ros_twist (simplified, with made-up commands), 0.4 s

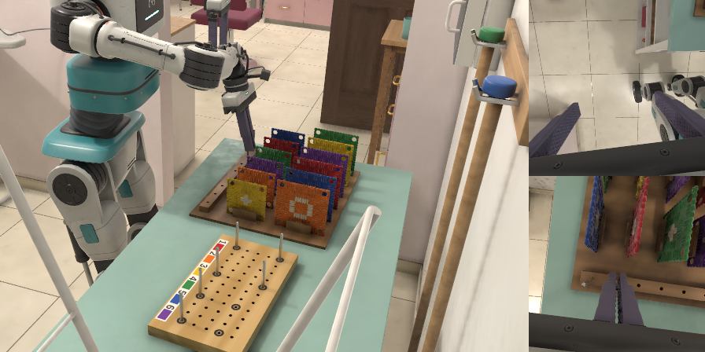R 419 6 62, 25 -4 -97, -17 -99 0, 5. L 241 350 222, 0 0 -100, 0 -100 0, 128. Base. Camera 668 -1453 775, -12 87 -48, 98 17 6

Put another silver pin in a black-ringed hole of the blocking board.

right_twist: {linear: {x: -0.002, y: -0.015, z: 0.086}, angular: {x: 0.00, y: 0.02, z: 0.00}}
right_gripper: {position: 0.000}
left_twist: {linear: {x: 0.000, y: 0.000, z: 0.000}, angular: {x: 0.00, y: 0.00, z: 0.00}}
left_gripper: {position: 0.128}
cmd_vel: {linear: {x: 0.000, y: 0.000}, angular: {z: 0.000}}
